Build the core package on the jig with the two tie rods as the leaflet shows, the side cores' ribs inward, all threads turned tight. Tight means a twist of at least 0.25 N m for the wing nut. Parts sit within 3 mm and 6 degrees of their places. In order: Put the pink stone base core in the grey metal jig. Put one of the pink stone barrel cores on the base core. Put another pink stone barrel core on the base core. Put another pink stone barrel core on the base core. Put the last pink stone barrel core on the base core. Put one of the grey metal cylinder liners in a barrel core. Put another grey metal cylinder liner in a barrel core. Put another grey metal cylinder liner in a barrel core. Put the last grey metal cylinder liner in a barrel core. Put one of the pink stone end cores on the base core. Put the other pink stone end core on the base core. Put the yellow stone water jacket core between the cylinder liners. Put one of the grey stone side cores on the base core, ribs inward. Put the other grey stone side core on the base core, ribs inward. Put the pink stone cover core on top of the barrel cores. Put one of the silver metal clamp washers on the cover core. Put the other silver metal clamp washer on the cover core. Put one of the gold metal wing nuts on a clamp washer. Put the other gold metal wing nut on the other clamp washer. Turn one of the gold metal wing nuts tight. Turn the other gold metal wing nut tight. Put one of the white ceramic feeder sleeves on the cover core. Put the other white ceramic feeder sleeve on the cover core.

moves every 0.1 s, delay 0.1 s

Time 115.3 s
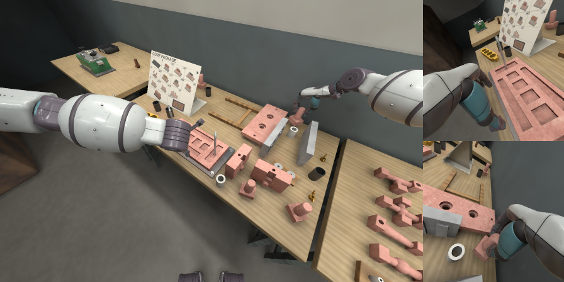C551 R621623404500600501448500586025t521531653i530577655m505575654e658550274 L460630348511599513573501432066t522501653i521384655m508445593e370543306 E500551

R476452481t502523494i499485495e509482486 L456461514498522501500
R470455475500499500500e509484485 L457460515499522501500
R466458473e508486485 L458460515499522502500
R460469469499499501500e508490483 L458460515499522502500
R455482464499499501500e507494484 L457461515499522501500
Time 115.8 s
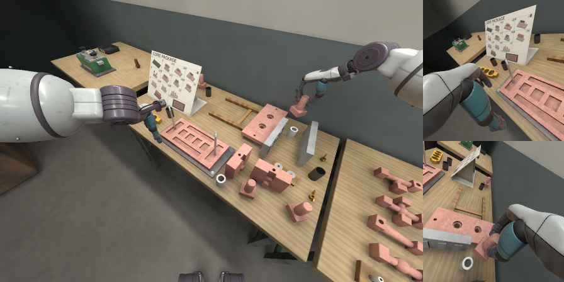C551 R608599393500600501448499585024t521531653i530577655m506574654e663541266 L438609355510599505541500409066t522501653i521384655m508445593e346529277 E500551

R452488462e506495486 L457460515500521501500
R452488462499499500500 L457460514500521502500
R452489462499498500500 L458461514500522502500
R453488463 L458461515500522502500
R453489463 L458461515500522502500
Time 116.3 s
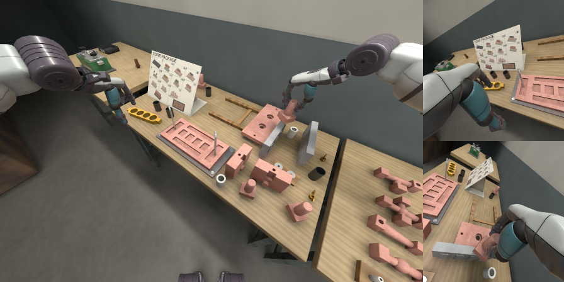C551 R583593373501600501446499584024t521531653i530577655m506574654e666539260 L416588363507600500502500400066t522501653i521384655m508445593e334527252 E500551

R452489463499499501500e499495502 L458461515501521502500e497496483
R452488463e497494507 L458461514501521502500
R454488463499498500500e496495509 L459462514501521503500
R459490467e496495510 L463467512501519503500
R466491474 L470471511501516502500e501496503
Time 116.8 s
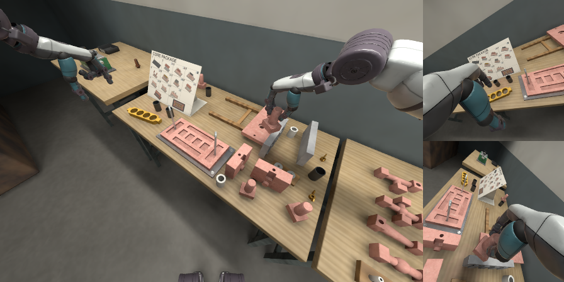C551 R558587353500600501445499583024t521531653i530577655m506574654e665538261 L394568370502600500464500407066t522501653i521384655m508445593e332526245 E500551

R476496481 L479484506500511502500
R485496489 L488489505500507501500
R494496495t503522494 L495493503
hold
hold
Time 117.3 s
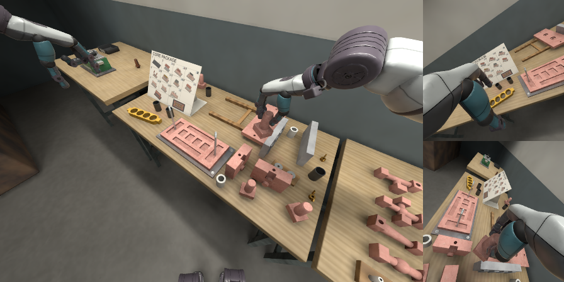C551 R549585345500600500444500583024t521531653i530577655m506574654e663536265 L386561373501600500450500413066t522501653i521384655m508445593e333524246 E500551

hold
hold
hold
B500502498
B501505497
R499499500 B501507495
